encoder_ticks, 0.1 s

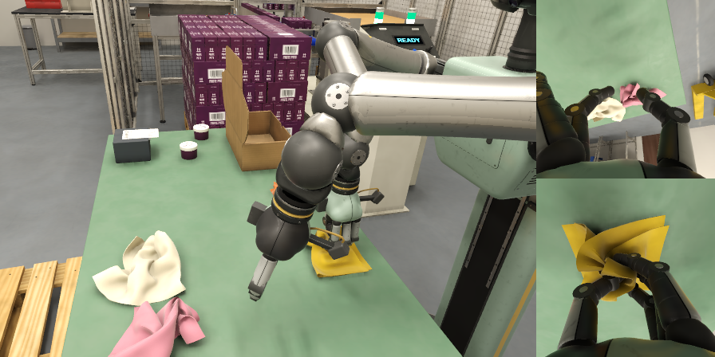R joints 110 1 -109 93 -70 19 90, 478 61 40, 0 1 -100, -6 100 1, 0, tips 0 -7 142, 23 -7 141, 0 11 148, -23 -10 141. L joints 119 29 -123 70 -66 29 8, 701 244 148, 20 -15 -97, 58 81 0, 31, tips 0 25 145, 23 -103 129, 0 -24 146, -23 -101 131. Torso joints 655. Base. Camera 836 689 587, -26 -84 -48, -96 27 4
3301,2055,807,3111,1257,2261,3069,0,0,-7,142,23,-7,141,0,11,148,-23,-10,141,3404,2378,645,2840,1301,2375,2136,31,0,25,145,23,-103,129,0,-24,146,-23,-101,131,655,0,0,2048

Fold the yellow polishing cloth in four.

3325,2055,806,3113,1259,2285,3072,0,0,13,130,23,-9,140,0,-11,139,-23,-12,140,3404,2378,645,2840,1301,2376,2136,31,0,25,145,23,-103,129,0,-24,146,-23,-102,129,654,0,0,2048
